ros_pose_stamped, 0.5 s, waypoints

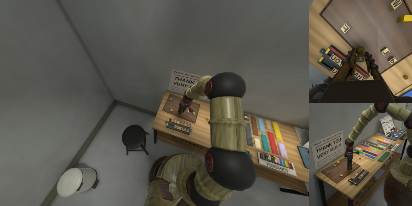R 565 83 81, 1 0 -100, 65 -76 1, 25. Base. Camera 47 211 960, 52 14 -84, 26 -96 0
pose: {position: {x: 0.5647, y: 0.0831, z: 0.0806}, orientation: {x: 0.937, y: 0.349, z: 0.005, w: 0.002}}
gripper: {position: 0.0249}
base: {forward: 0.0000, left: 0.0000, turn_left: 0.000}

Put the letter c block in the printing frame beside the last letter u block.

pose: {position: {x: 0.4507, y: 0.1404, z: 0.0804}, orientation: {x: 0.774, y: 0.633, z: 0.001, w: -0.002}}
gripper: {position: 0.0161}
base: {forward: -0.0006, left: -0.0005, turn_left: 0.000}
